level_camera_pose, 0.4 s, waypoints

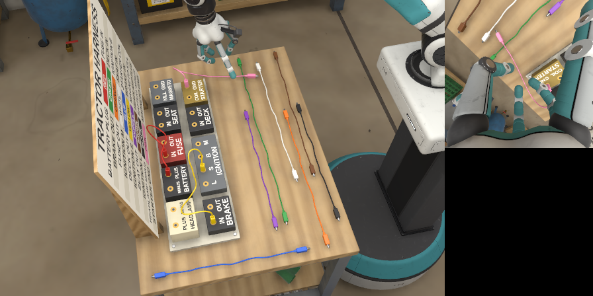R -61 1027 1019, 19 98 2, -98 19 -8, 38, tips 0 -27 145, 113 -37 129, 16 22 146, -16 22 146, -112 -36 130. Base. Camera 1171, -4 84 55, 100 5 0
R485757505519598502402519492038t500500500i500500500m500500500r500500500l500500500 B500500500

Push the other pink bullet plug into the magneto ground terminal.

R501769511536593501407536498040t500499500i500501500m500500501r500501500l499500499
